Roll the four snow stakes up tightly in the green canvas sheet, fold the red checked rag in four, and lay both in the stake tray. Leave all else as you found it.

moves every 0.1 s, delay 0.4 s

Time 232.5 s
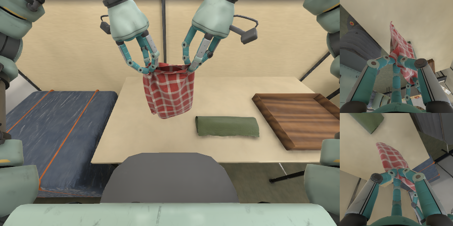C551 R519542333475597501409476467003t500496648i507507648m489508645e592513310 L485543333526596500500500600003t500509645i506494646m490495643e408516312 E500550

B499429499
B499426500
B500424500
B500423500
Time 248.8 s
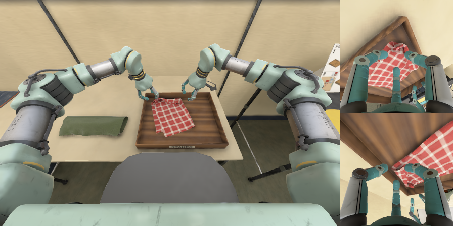C551 R532608374478597512417489445044t500470647i526515647m474515647e597551317 L473608373523596516509482598044t500530647i526485647m474485647e406553316 E500550

hold
R501499498
hold
hold
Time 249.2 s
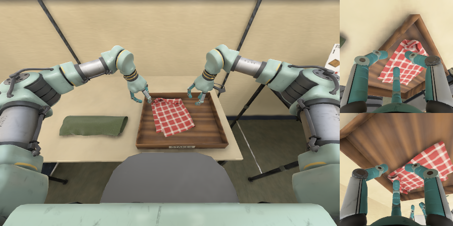C550 R538607367483598509419491442044t500470647i526515647m474515647e602549315 L467607367521597510523485596044t500530647i526485647m474485647e402552315 E500550

hold
R500498494500500499500 L506499495499497501500
R500499489499500498500 L513500490498492502500
R500499479498501496500 L525502481496484504500
R501500470496502493500 L536503473495477506500
R500500464496503492500 L544504468494472507500
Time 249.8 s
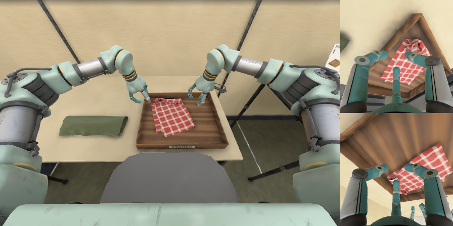C551 R539607366483598509419491442044t500470647i526515647m474515647e602549314 L467607366521597509525486596044t500530647i526485647m474485647e401551314 E500550

R500501461495503491500 L548504465493470508500e543506519
R500501461495503491500 L550505463493469509500
R500501462495503491500 L551506462492468509500
R500500469496503493500 L549509463493469508500
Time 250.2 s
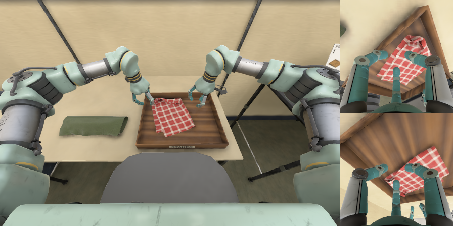C551 R539607362486599507418493443044t500470647i526515647m474515647e603548314 L472608362517598508514490599044t500530647i526485647m474485647e405551316 E500550

R500500477497502495500 L546513464495471506500
L539518467497476504500
L531522472498481502500
R499499497 L521525479499487501500
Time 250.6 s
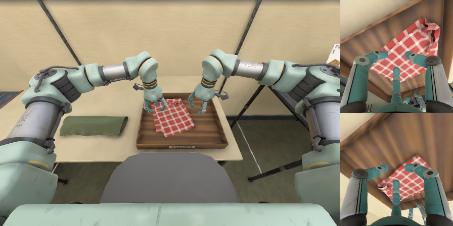C551 R539608351495600503416498446044t500470647i526515647m474515647e603546314 L486610352506600504484497599044t500530647i526485647m474485647e418553322 E500550

L514526486
L507522492500496500500
L503517495
L500510498
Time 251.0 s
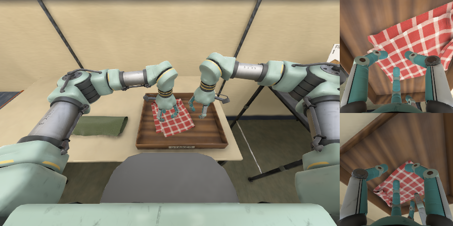C550 R540609345500600500415500447044t500470647i526515647m474515647e602545314 L499616341500600500456500590044t500530647i526485647m474485647e431559325 E500550

hold
hold
hold
hold
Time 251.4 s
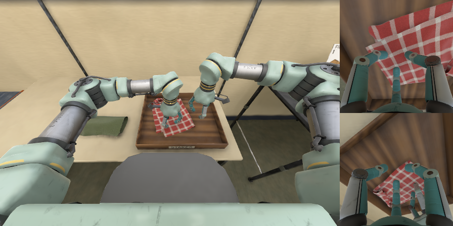C551 R540609345500600500415500447044t500470647i526515647m474515647e602545314 L502623339500600500452500587044t500530647i526485647m474485647e433564325 E500550

hold
hold
hold
L499499499
hold
